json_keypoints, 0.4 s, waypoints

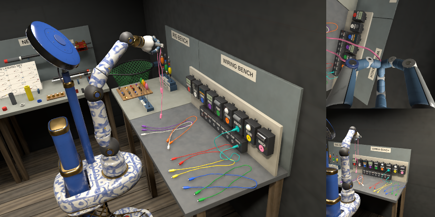R 490 178 1450, 84 35 -42, 50 -20 84, 0, tips 0 -8 133, 7 5 134, -7 5 134. Base. Camera -45 -1334 1930, 28 83 -49, 92 -37 -10
{"arm": {"points": [389.5, 136.2, 1500.0, 485.2, 180.1, 1441.7, 495.4, 176.0, 1458.6], "thumb": [0.0, -7.7, 133.5], "index": [7.0, 4.6, 133.9], "middle": [-6.8, 4.7, 133.6]}, "base": [0.0, 0.0, 0.000]}

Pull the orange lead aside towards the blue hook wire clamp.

{"arm": {"points": [389.5, 136.2, 1500.1, 485.3, 180.1, 1441.8, 495.3, 176.0, 1458.6], "thumb": [0.0, 3.2, 125.5], "index": [-7.6, -4.4, 121.9], "middle": [5.7, -3.7, 121.9]}}
